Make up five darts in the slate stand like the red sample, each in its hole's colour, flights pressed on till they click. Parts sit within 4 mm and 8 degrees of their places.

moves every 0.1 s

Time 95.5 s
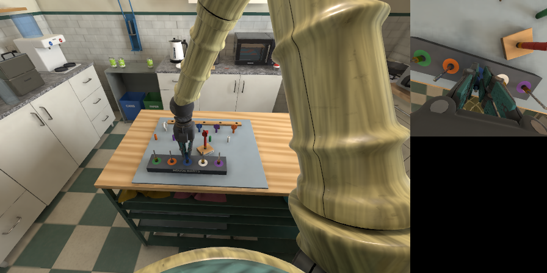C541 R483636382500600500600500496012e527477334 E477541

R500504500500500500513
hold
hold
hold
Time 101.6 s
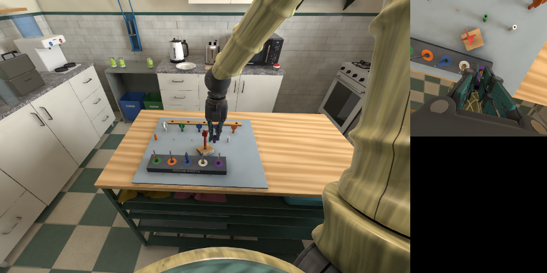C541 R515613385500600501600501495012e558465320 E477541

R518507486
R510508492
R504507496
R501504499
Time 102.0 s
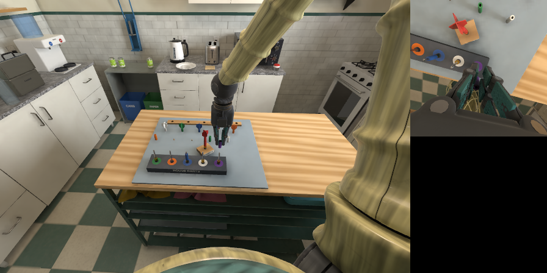C541 R519616382500600500600500495012e560464319 E477541

hold
R500500499
hold
hold
hold
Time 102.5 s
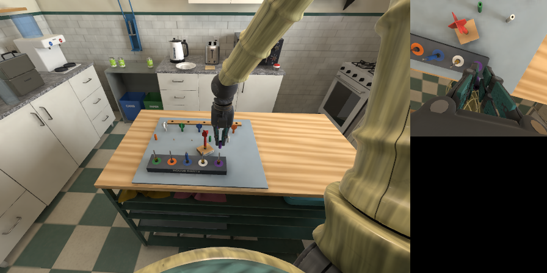C541 R519616382500600500600500495012e560465319 E477541

hold
R499507499e501504507
R499515497e498506511
R500515498e495506510
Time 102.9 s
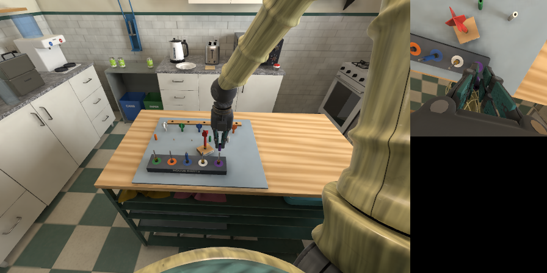C541 R519621381500600500600500495012e560466321 E477541

R500511499e495504507
R500508499e496504506
R500507499e496503506
R499505500e498502504
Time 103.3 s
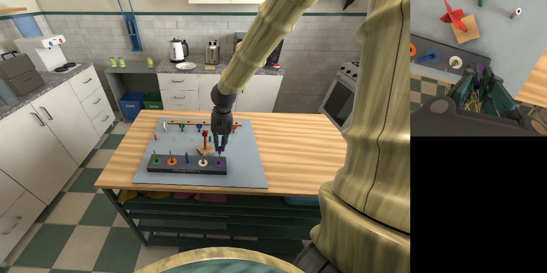C541 R519624381500600500600500495012e558468325 E477541

Re499501501
hold
hold
R500505500
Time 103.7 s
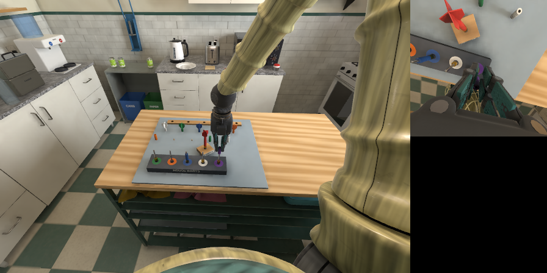C541 R519625381500600500600500495012e558468325 E477541

R500513500
R500518500
R500520500
R500517499
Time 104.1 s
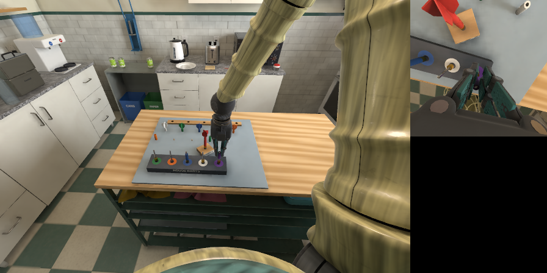C541 R519633381500600500600500495012e554471330 E477541

R499513499
R500508499
R500504500500499500513
hold
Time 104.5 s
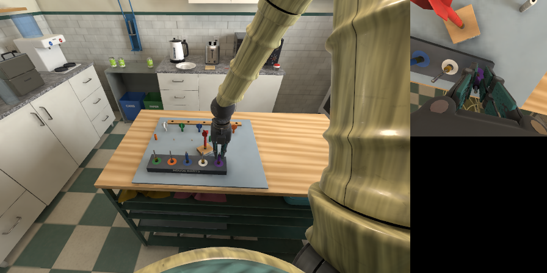C541 R519636381500600500600500496023e552473333 E477541

hold
hold
hold
hold
R500492500
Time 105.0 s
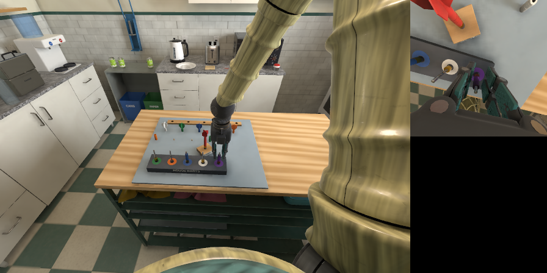C541 R519636381500600500600500496025e552473333 E477541

R500484501500500500503
R502480507
R505483515
R511492531
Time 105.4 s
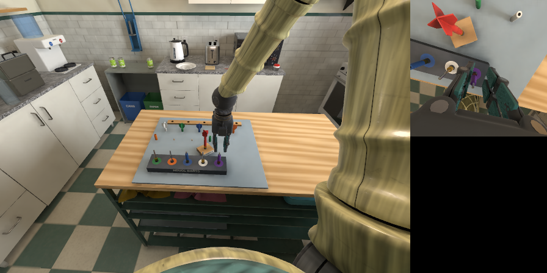C541 R521628386500600500600500496028e557471330 E477541

R516501545
R518510553
R519516554e516528533
R518518551
